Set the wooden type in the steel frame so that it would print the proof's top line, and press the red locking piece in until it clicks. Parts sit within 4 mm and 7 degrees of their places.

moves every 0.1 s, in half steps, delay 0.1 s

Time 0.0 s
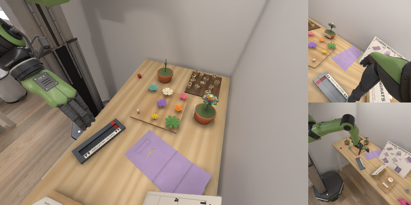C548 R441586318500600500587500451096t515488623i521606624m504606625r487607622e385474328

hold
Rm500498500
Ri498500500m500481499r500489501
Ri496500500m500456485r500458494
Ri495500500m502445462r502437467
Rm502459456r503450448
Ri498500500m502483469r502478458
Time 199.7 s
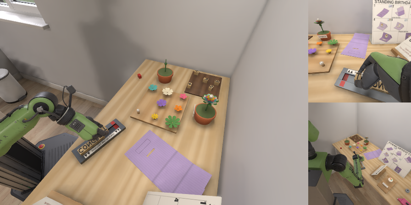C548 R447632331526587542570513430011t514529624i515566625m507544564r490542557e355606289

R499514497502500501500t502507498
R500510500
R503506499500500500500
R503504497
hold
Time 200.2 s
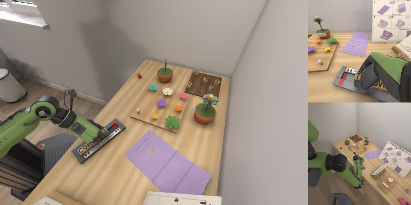C548 R447634330526587543570514430011t515529624i515566625m507544564r490542557e355606289

R501502496
R501502496
R501504498
R499506497501498498500
R499506497
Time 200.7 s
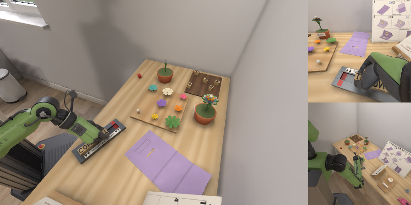C548 R447635330526587543570514430011t515528624i515565625m507544564r490542557e354606289

R497504497501498498500
R496506499
hold
hold
hold
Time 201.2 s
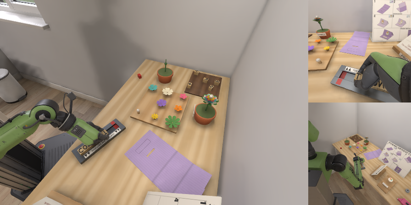C548 R446636330527586543571513431011t515528624i515565625m507544564r490542557e353606288

Rt500504499i500497499
Rt500499500i500499500
Rt500498500i500502500
Rt500498500i500503500
R500502500t500497500i500504500
Ri500504500
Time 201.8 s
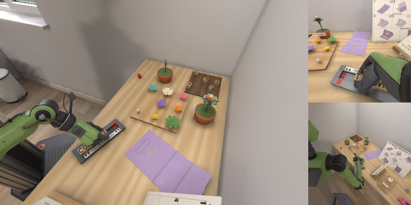C548 R446636330527586543571513431015t515526624i515566625m507544564r490542557e353606288

hold
Ri499504501
hold
Ri499504501
hold
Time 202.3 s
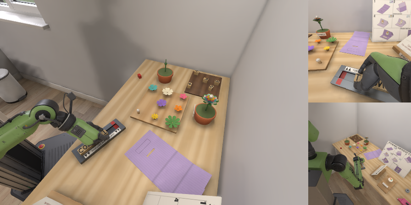C548 R446636330527586543571513431018t514523624i515568625m507544564r490542557e353606288

Ri499505501
hold
R500498500
R500486500i500505500e498482499
R500468500e500464500
R500452500i500499500m500499504r500499503e500456500
R500448500i500497500m500500506r500499505e503456499
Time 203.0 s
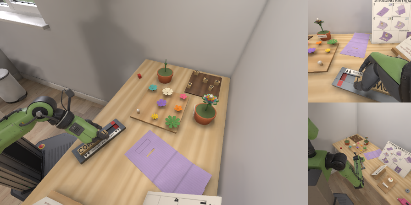C548 R446631329527586543571513431020t514523624i515573625m507544564r490542557e353602288

R502452501m500499507r500499506e503456499
R500462500m500500506r500499505e498458499
R500478500m500499503r500499504e496470501
Rm499500502
hold
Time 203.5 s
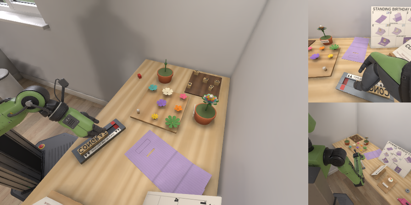C548 R446621329527586543571513431019t514523624i515571625m507543573r490540565e353591288

Rm500501501
hold
hold
R491498497497498501500
R480496491496498501500
R472496484495498502500
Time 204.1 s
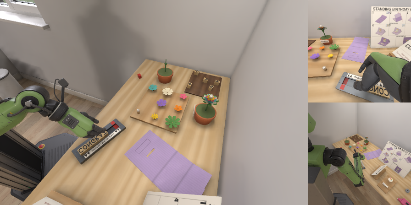C548 R445621329526587542571513431019t514523624i515571625m507544574r490540566e351591286

R464494481492498504500
R458492481492498504500
R455492482492498506500
R455490482492498506500
R455490482492496506500
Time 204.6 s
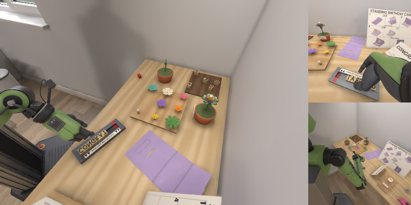C548 R434619324522590537572510432019t514523624i515571625m507544574r490540566e346587278

R453490483492496506500
R455488484492496506500
R460490488492496504500
R465492490494496504500
R473494493
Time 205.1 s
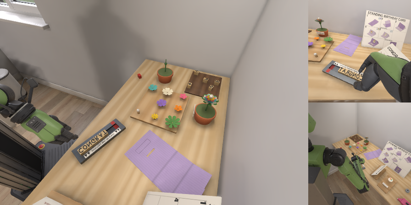C548 R422617319517594531574509434019t514523624i515571625m507544574r490540566e341583271

R482494496497498501500
R490496499
hold
hold
hold
B502500502
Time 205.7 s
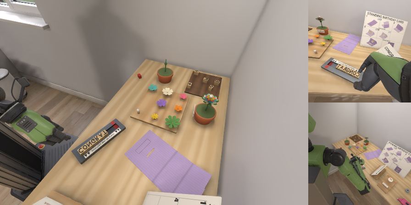C548 R419616318516594530575508434019t514523624i515571625m507544574r490540566e339582269

B509500510
B519500520
R505502504499500502500 B530501531
B539501540
B547502548
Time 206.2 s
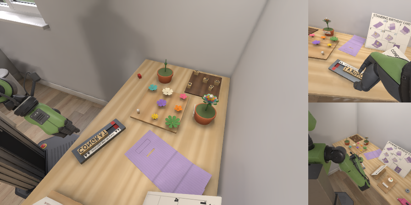C548 R427615328514594531579508439019t514523624i515571625m507544574r490540566e351582274

B554502555
R501500503 B560503562
B564504567
B566504569
B567504569
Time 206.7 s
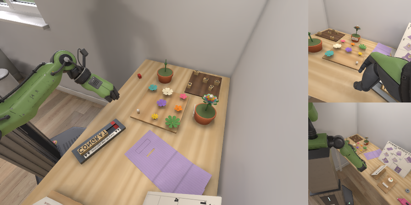C548 R458616376506594533591509460019t514523624i515571625m507544574r490540566e402582310

B567504570
R497498501 B565504568
B562504564
B557504559
B550503551
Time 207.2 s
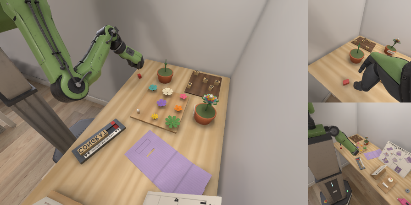C548 R476616428498594533598509482019t514523624i515571625m507544574r490540566e433582345

B542502542
B534502534
B524501525
R499498496 B514501514
R498498493 B505501507
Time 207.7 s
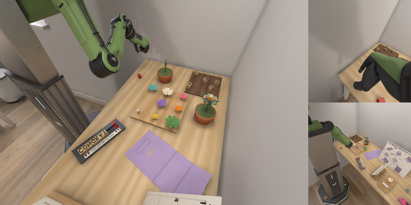C548 R481616464493594532600509497019t514523624i515571625m507544574r490540566e451582376

R498498493 B500501514
B499501527
B500501533
B500501523
hold
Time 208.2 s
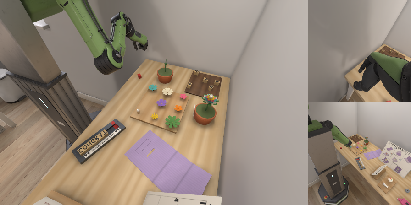C548 R478616473490594532600508505019t514523624i515571625m507544574r490540566e455582383

R499498496500500500500
R499498496
hold
hold
R519506494495500496500 B500500500
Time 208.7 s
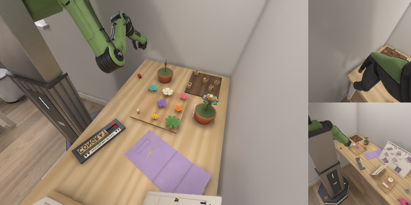C548 R478616473490594532600508505019t514523624i515571625m507544574r490540566e455582383

R541510485491500490500
R561512477486498486500
R577512474483498483500
R588508472481498481500
R594502469480500478500
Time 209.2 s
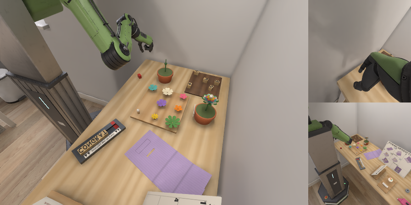C548 R490618468499598522600499506019t514523624i515571625m507544574r490540566e464576381

R597498466480500478500
R599492467482500479500
R599488467482498479500
R596484468484498479500
R596482468486498480500
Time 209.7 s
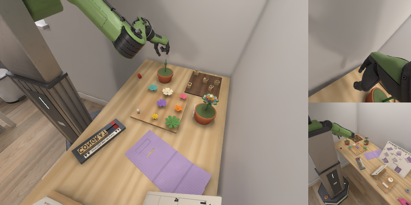C548 R520618458520598503597480509019t514523624i515571625m507544574r490540566e480559381

R597482466485498482500
R596484464485496482500
R594484461486492485500
R593490459488490487500
R591496454487488489500
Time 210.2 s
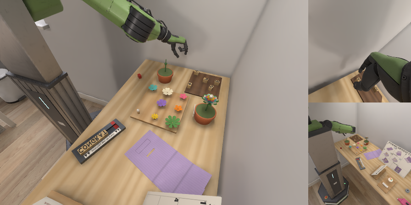C548 R544614449534594492593467516019t514523624i515571625m507544574r490540566e488547381

R586502450489486494500
R578504447490484499500
R567508443490482503500
R559512442490482505500
R549510445491482507500
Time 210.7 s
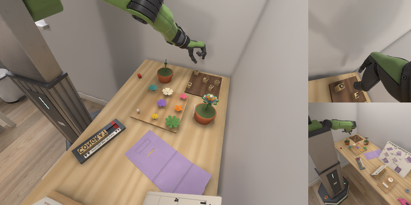C548 R568615432539591488588467535019t514523624i515571625m507544574r490540566e494532383

R543508445490482509500
R537502449490482509500
R529498453490482509500
R522496457490482511500
R517494459490482511500
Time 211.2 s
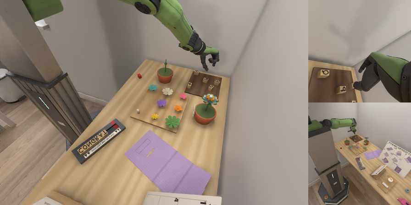C548 R577617419533593486584478550019t514523624i515571625m507544574r490540566e496527385

R511494462488482511500
R508492465487480512500
R501492468486478514500
R498492470486478514500
R495492473486480514500
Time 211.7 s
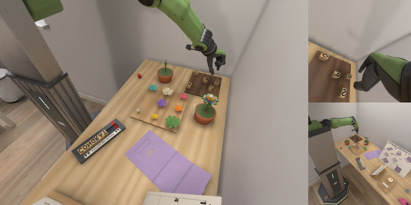C548 R580615408525595480573496568019t514523624i515571625m507544574r490540566e498522388

R493490476487482512500
R494492481490486511500
R494494487493490508500
R496496494496494505500
hold
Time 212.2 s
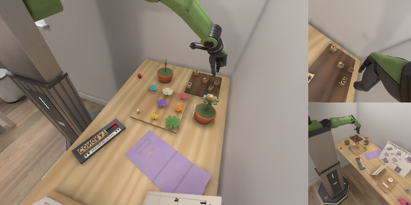C548 R578613403518595474562509578019t514523624i515571625m507544574r490540566e499520391

hold
hold
R498504499
R498516499e500516500
R500532500e500532500
R502546501e500544500
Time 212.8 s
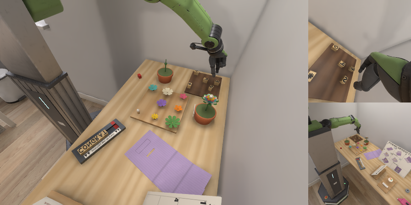C548 R577615402518595474562510578019t514523624i515571625m507544574r490540566e499522390

R503552499e499546497
R503552499e499546497
R502546501e500544500
R504532501e502538505
hold
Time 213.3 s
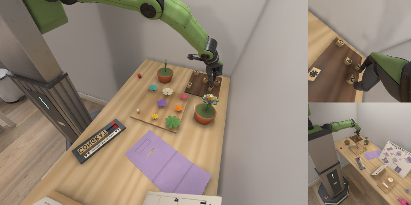C548 R577628402518595474562509578019t514523624i515571625m507544574r490540566e499534390

hold
hold
hold
hold
R501506498499500496500
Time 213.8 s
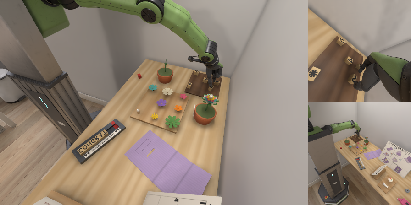C548 R578629402518595474562510578019t514523624i515571625m507544574r490540566e499537391

R499512496501502492500
R500512494501502492500
R499510496499502491500
R499512497498502489500
R498514499498504489500
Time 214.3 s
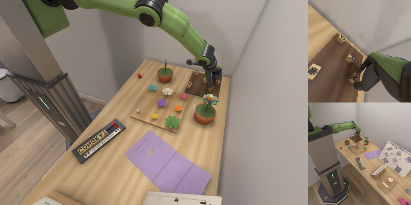C548 R578632401523594474564506577019t514523624i515571625m507544574r490540566e498538388

R497514501495504490500
R497512501495502490500
R497510501497500490500
R497510501499500491500
hold
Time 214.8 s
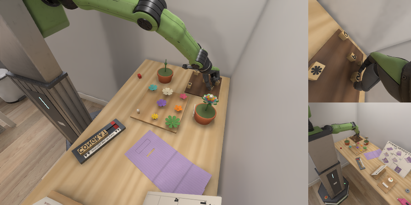C548 R578635401532590470566502575019t514523624i515571625m507544574r490540566e496542384

R500502500
hold
hold
Rt500504500i500496500
Rt500505500i500495500
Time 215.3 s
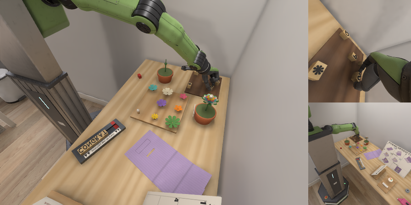C548 R578636401534589470566500575019t514523624i515571625m507544574r490540566e495542384

Rt500505500i500495500
Rt500505500i500495500
Rt500501500i500499500
Rt501505499i501495499m500500499r500500499
Rt501507498i501493498m500500497r500500497
hold
Rt501508498i501492498m500500497r500500497
Rm500500497r500500497
Rm500500497
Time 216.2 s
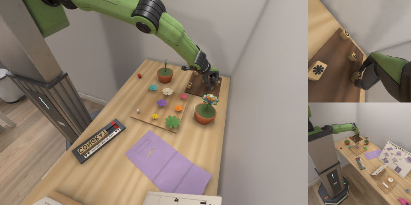C548 R578636401534589470566500575011t515529624i515565625m507544569r490540561e495542384

Rm500500497r500500497
R499492502e500494500
R499480502m500500497r500501498e500482500
R500466500e500468500
R498454499e503456503
R498444499r500501499e506446508
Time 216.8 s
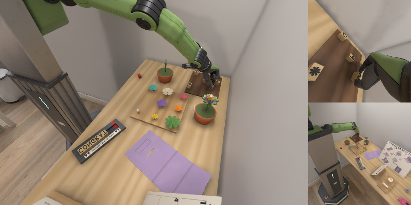C548 R578631401534589470566501575011t515529624i515565625m507544565r490541558e496536384

R497446501e504448506
R496448501e501454503
R494450498e500456500
R494452498e500458500
R494452498e498458499
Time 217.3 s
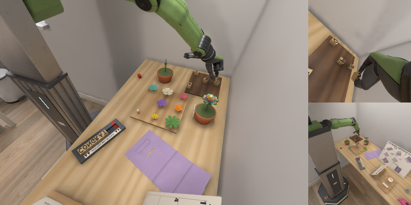C548 R579617401533589469566502575011t515529624i515565625m507544565r490542557e496522385

R496450499e500456500
R496450501e500456500
R496452501e500456500
R494458498e498462495
R496468499e495472490
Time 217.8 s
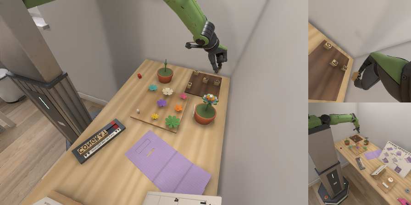C548 R579605401533589469566501575011t515529624i515565625m507544565r490542557e496510384

R496484501e496488494
hold
hold
R502500501
hold
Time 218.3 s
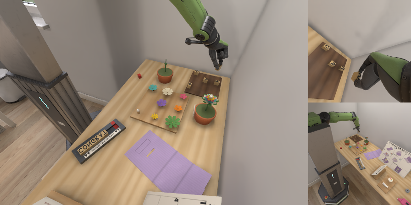C548 R578602401534589470566501575011t515529624i515565625m507544565r490542557e495509384

hold
R487510500499500502500
R473524499497502503500
R455540497494504504500
R438548495492504506500
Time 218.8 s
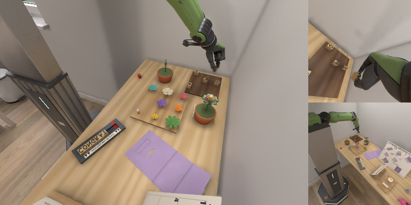C548 R574606401532589468567503575011t515529624i515565625m507544565r490542557e495509383

R427552491492506506500
R421550489492508506500
R424542488494512504500
R433534487496514501500
R439526487496518499500
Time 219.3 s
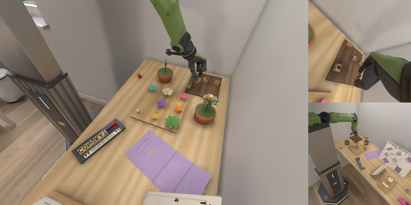C548 R552619398525588459573510567011t515529624i515565625m507544565r490542557e491512377

R443518488497520497500
R445514489498522495500
R446510490500524494500
R446506490500524494500
R446502490498524493500
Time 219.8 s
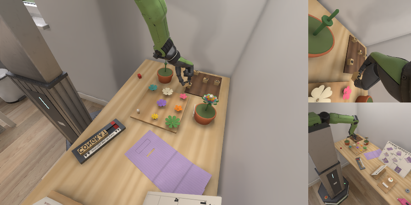C548 R537623395521586454586506551011t515529624i515565625m507544565r490542557e487516372

R446500490499526491500
R446498491499526491500
R443496495500524494500
R439494498500524494500
R437494499499524496500
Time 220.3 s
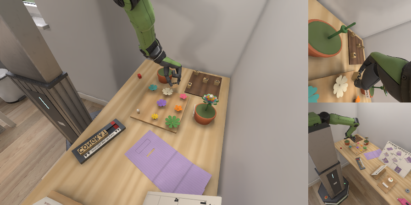C548 R522622393516585449596500529011t515529624i515565625m507544565r490542557e482521367

R435494503501522496500
R432492508501522498500
R427490515502522501500
R418488522503522503500
R410486528504522506500
